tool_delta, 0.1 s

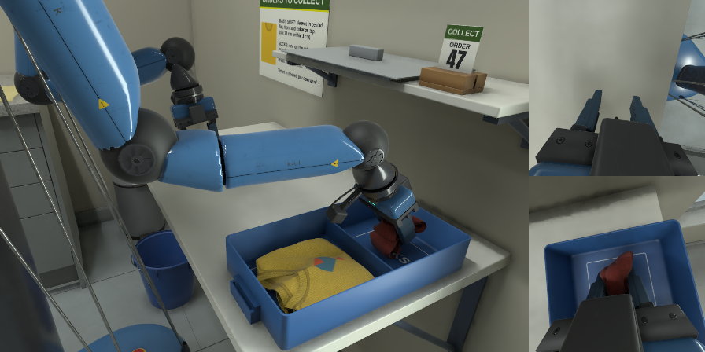R 255 388 573, 47 85 25, 47 0 -88, 36. L -136 332 804, 23 97 -11, -90 17 -39, 50. Base. Camera 1257, 1 44 90, 100 -1 0

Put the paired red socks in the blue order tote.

R496500500500495500499 L500500500 B500500500
